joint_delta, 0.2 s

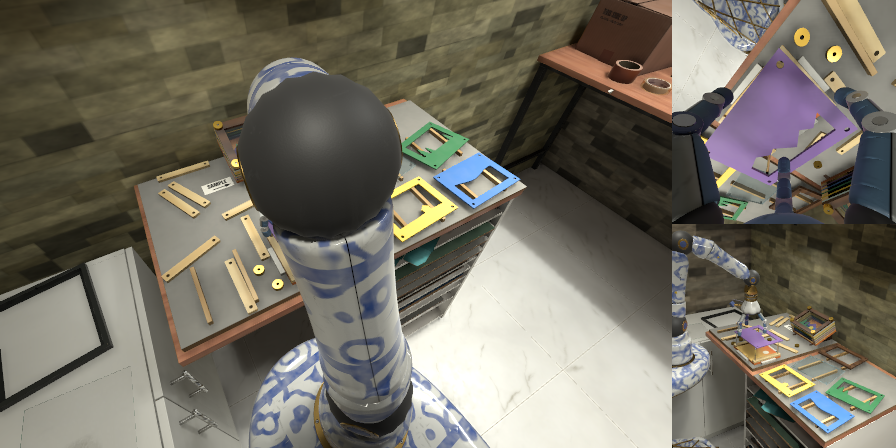R joints -35 7 -57 120 8 56 -33, 390 -115 132, 1 0 -100, 100 9 1, 123, tips 0 -70 147, 60 35 147, -60 35 146. Torso joints 544. Base. Camera 0 103 664, 50 -40 -77, -63 -78 0

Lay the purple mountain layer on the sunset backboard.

R498516494506512489489501t500500500i500500500m500500500
